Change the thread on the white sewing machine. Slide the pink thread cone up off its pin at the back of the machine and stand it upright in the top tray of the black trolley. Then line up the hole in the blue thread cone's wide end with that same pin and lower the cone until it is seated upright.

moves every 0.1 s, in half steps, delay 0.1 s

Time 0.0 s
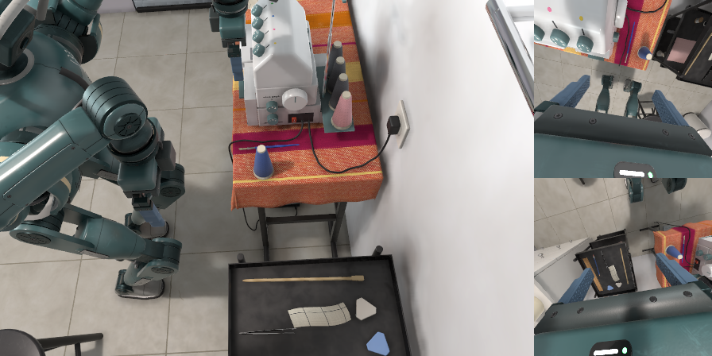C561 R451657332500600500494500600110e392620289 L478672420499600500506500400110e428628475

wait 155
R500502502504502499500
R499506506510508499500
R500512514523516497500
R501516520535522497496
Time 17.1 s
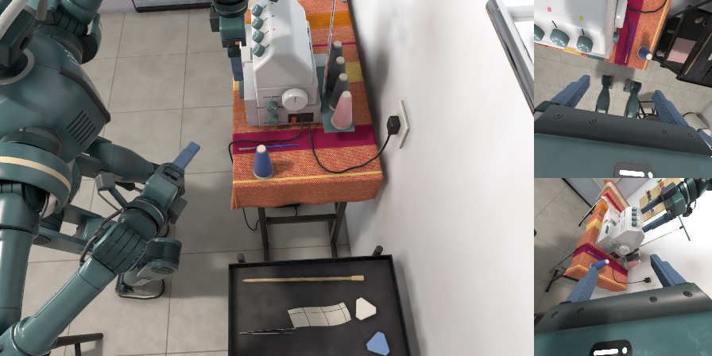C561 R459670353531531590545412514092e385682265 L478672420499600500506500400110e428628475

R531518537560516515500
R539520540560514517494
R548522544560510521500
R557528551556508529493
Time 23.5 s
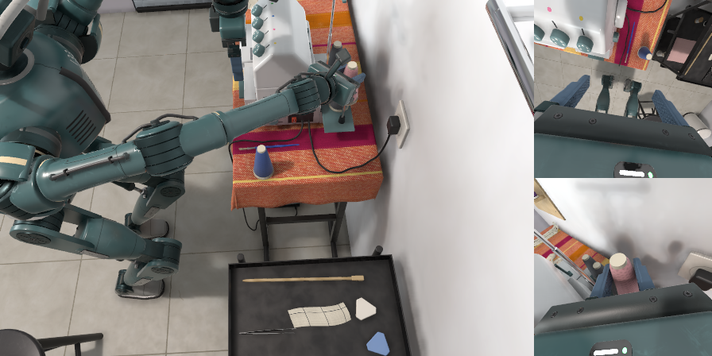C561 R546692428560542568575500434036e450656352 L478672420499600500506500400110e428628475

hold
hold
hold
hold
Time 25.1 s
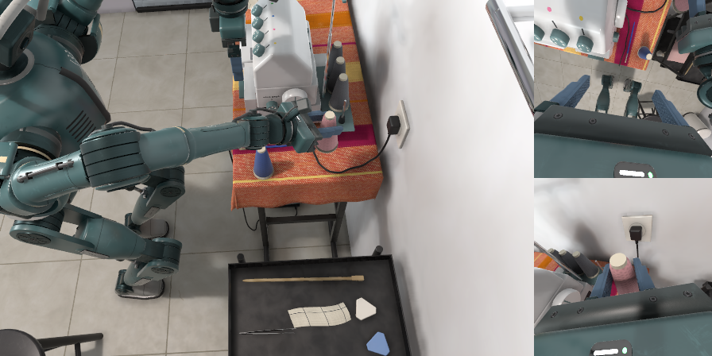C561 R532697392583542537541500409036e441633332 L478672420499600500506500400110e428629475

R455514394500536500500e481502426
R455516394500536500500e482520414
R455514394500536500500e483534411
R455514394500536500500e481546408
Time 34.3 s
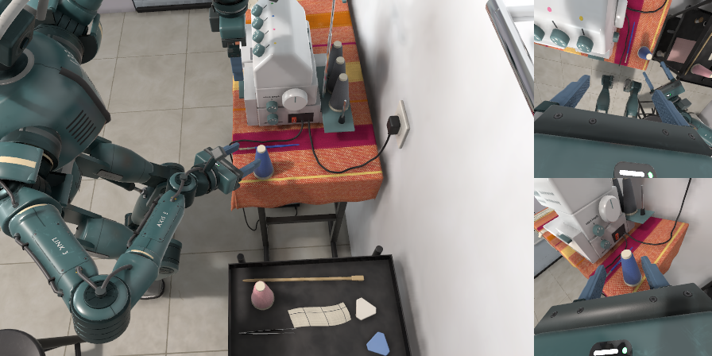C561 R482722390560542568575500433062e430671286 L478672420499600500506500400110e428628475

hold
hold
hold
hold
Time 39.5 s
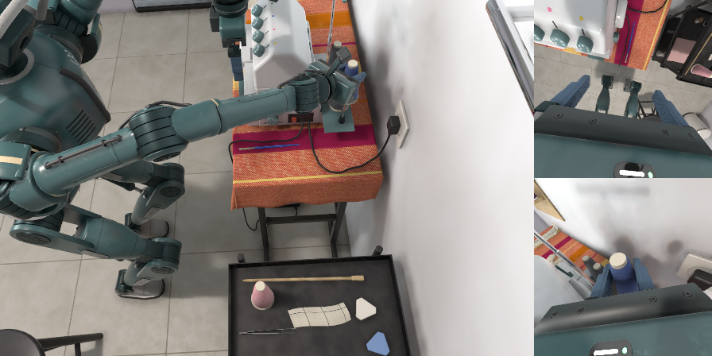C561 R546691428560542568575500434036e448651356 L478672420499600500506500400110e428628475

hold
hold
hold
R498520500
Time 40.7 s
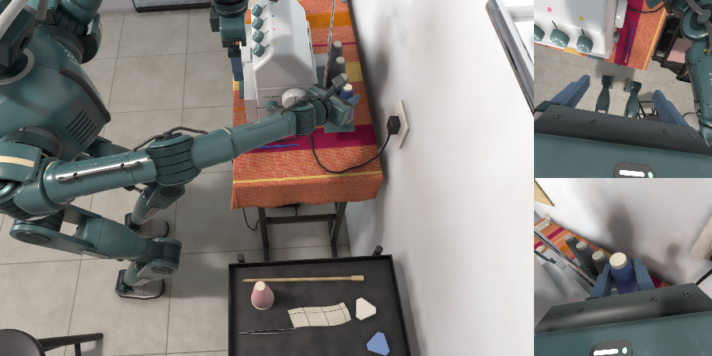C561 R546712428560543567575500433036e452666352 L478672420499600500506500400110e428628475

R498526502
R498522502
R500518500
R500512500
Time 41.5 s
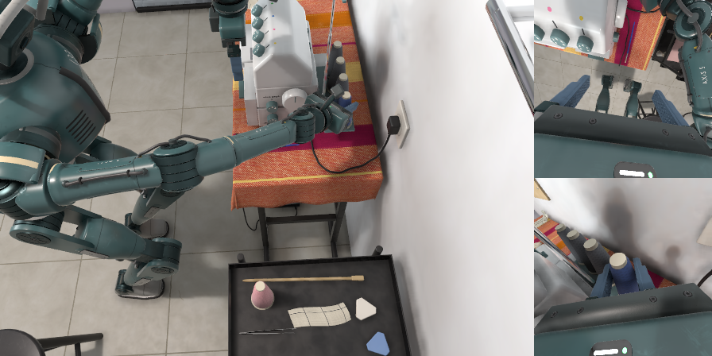C561 R546719428560542568575500434036e453672353 L478672420499600500506500400110e428628475

R500504500500500500500
hold
R500504500500500500520
hold
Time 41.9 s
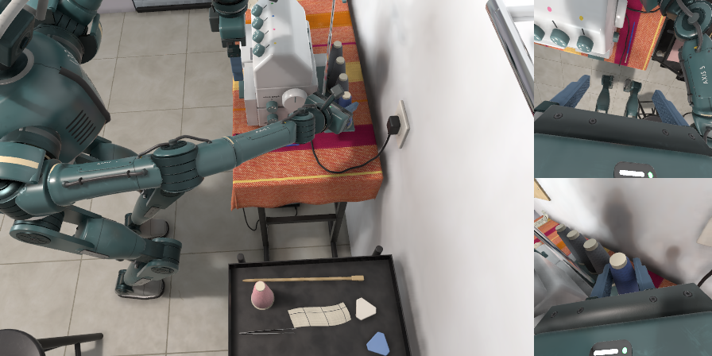C561 R546719428560542568575500434036e453672352 L478672420499600500506500400110e428628475

hold
hold
R496498499
R489490490
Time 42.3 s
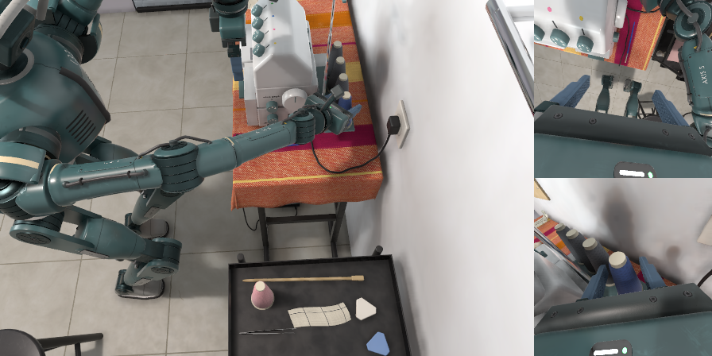C561 R546719428560542568575500434056e453673352 L478672420499600500506500400110e428628475

R479478475500500500505
R464462454
R452450442500500500512
R448440440
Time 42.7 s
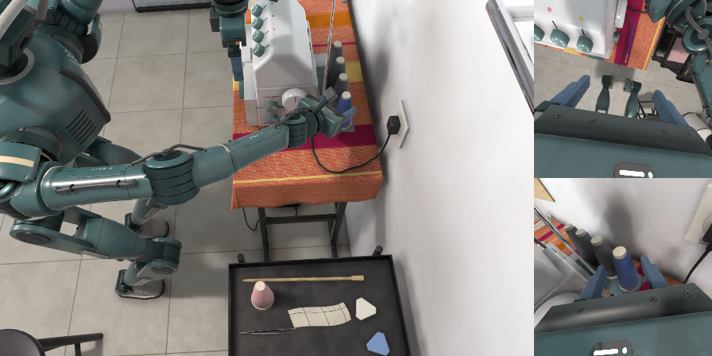C561 R540713421560542568575500434065e453665342 L478672420499600500506500400110e428628475

R450440444500500502505
R462454456
R476470470
R488486484
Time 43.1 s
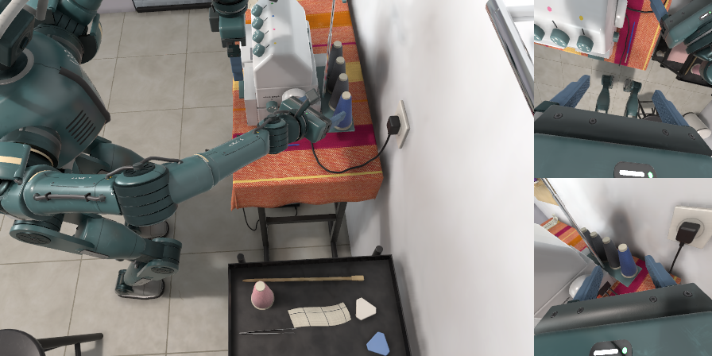C561 R530701410560542568575500434075e447649325 L478672420499600500506500400110e428628475

hold
hold
hold
R500500500
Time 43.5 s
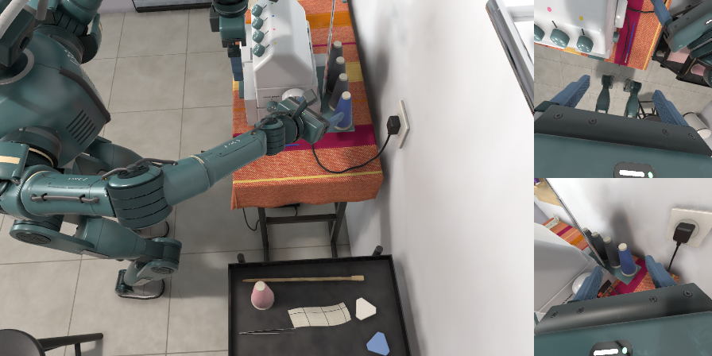C561 R529700409560542568575500434075e447648324 L478672420499600500506500400110e428628475

hold
hold
hold
hold
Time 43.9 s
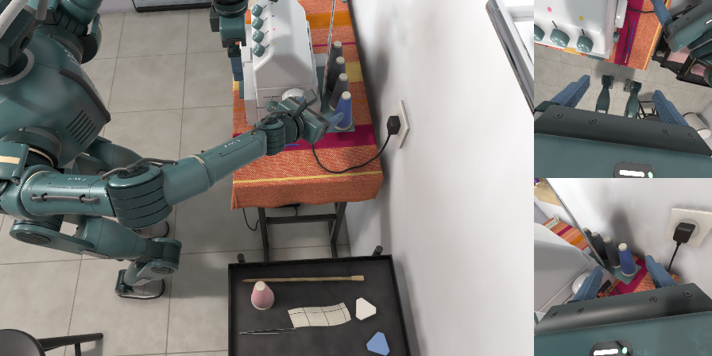C561 R529700409560542568575500434075e447648324 L478672420499600500506500400110e428628475

hold
hold
hold
hold
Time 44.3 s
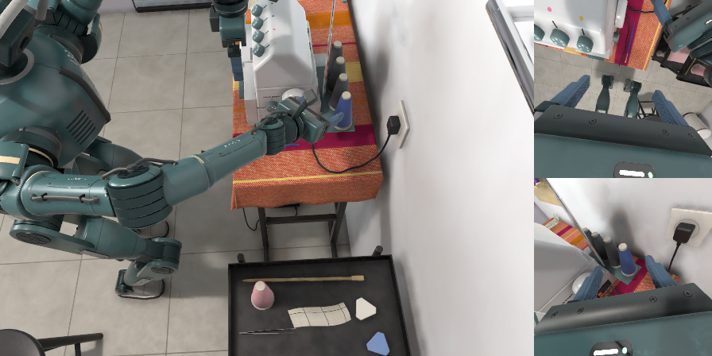C561 R529700409560542568575500434075e447648324 L478672420499600500506500400110e428628475

hold
hold
hold
hold
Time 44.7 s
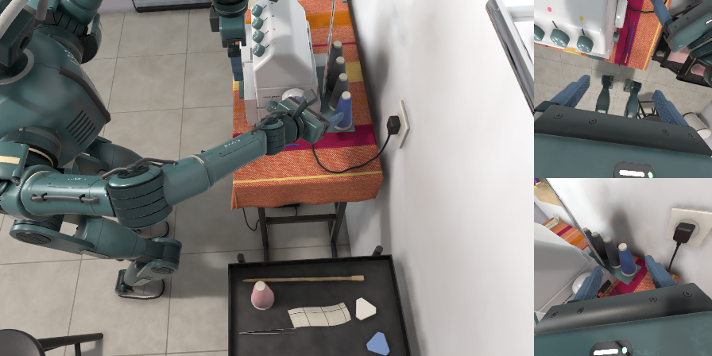C561 R529700409560542568575500434075e447648324 L478672420499600500506500400110e428628475

hold
hold
hold
hold
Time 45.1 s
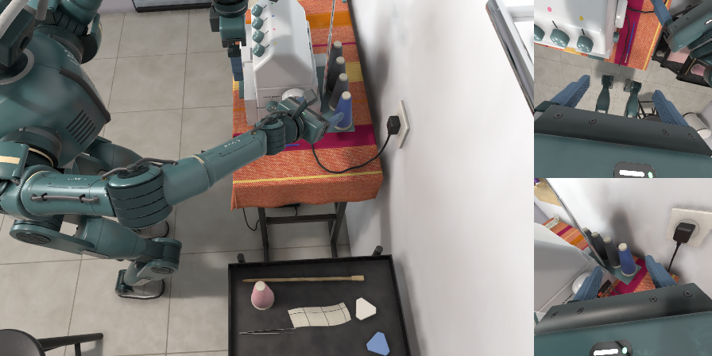C561 R529700409560542568575500434075e447648324 L478672420499600500506500400110e428628475

hold
hold
hold
hold
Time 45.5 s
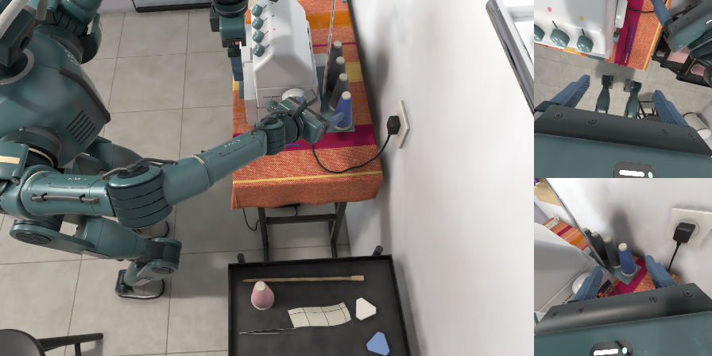C561 R529700409560542568575500434075e447648324 L478672420499600500506500400110e428628475

hold
hold
hold
hold
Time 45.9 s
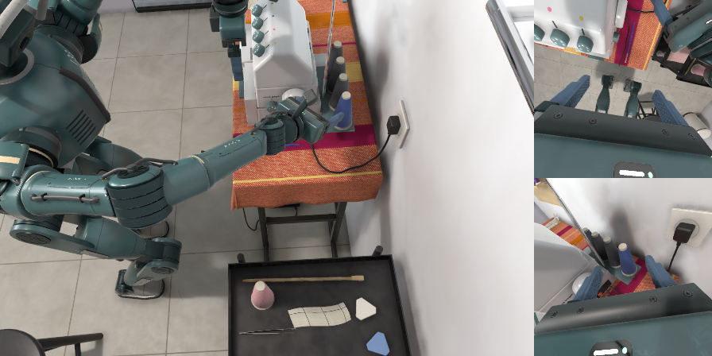C561 R529700409560542568575500434075e447648324 L478672420499600500506500400110e428628475

hold
hold
hold
hold
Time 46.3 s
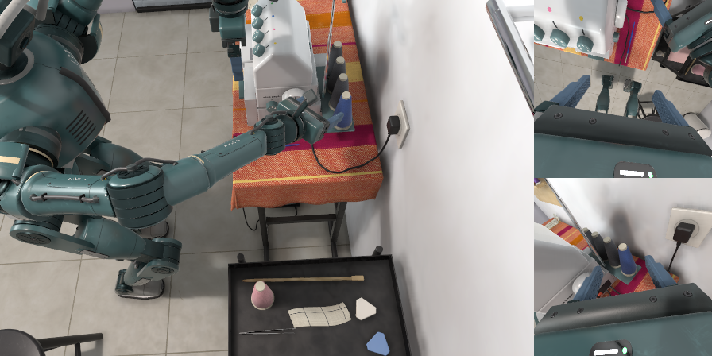C561 R529700409560542568575500434075e447648324 L478672420499600500506500400110e428628475

hold
hold
hold
hold
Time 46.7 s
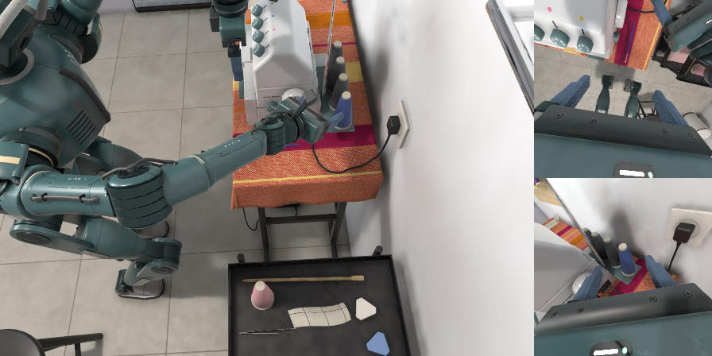C561 R529700409560542568575500434075e447648324 L478672420499600500506500400110e428628475

hold
hold
hold
hold
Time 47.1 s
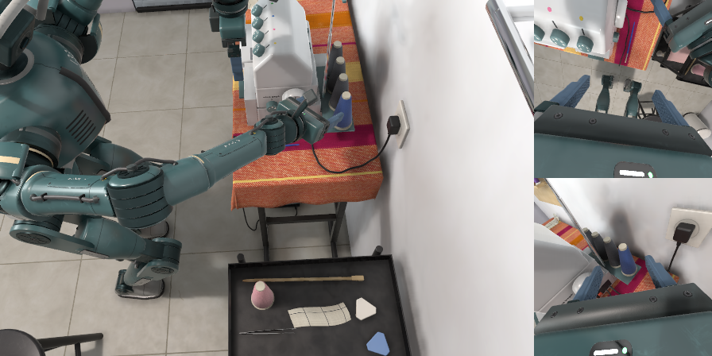C561 R529700409560542568575500434075e447648324 L478672420499600500506500400110e428628475

hold
hold
hold
hold
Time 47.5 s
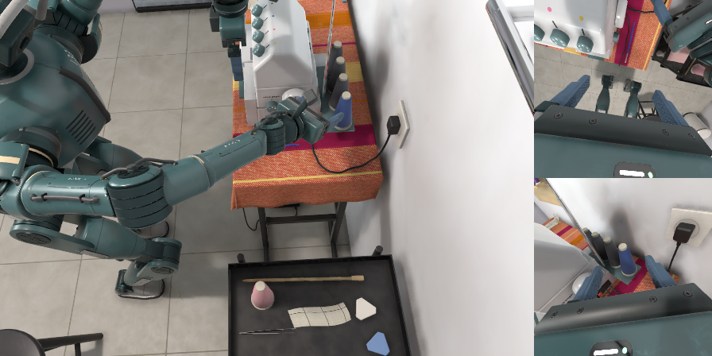C561 R529700409560542568575500434075e447648324 L478672420499600500506500400110e428628475

hold
hold
hold
hold
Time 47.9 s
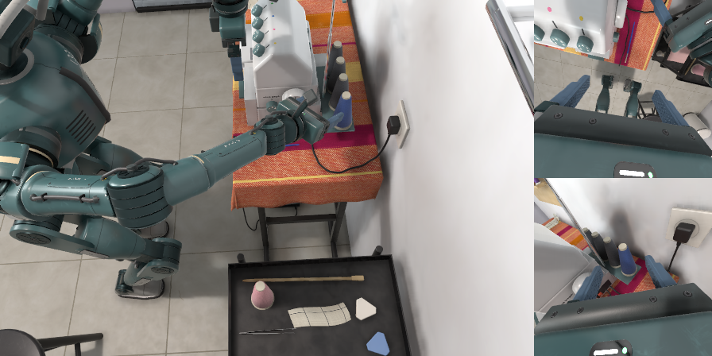C561 R529700409560542568575500434075e447648324 L478672420499600500506500400110e428628475

hold
hold
hold
hold
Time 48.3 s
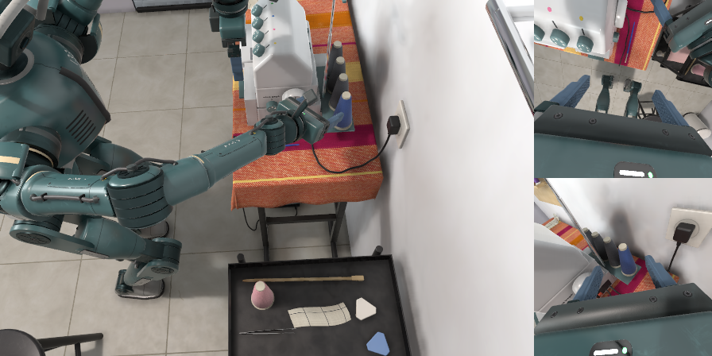C561 R529700409560542568575500434075e447648324 L478672420499600500506500400110e428628475

done
